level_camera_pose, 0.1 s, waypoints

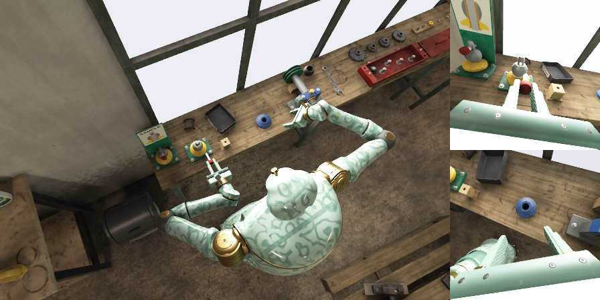R 376 1189 593, -43 87 22, 47 1 88, 76. L -18 1237 372, -42 30 86, 90 4 43, 22. Base. Camera 1355, 4 94 33, 100 -4 0
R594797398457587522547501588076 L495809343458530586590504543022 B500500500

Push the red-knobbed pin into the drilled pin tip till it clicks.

R594798398457587523547500588076 L490813345453501588588501547013
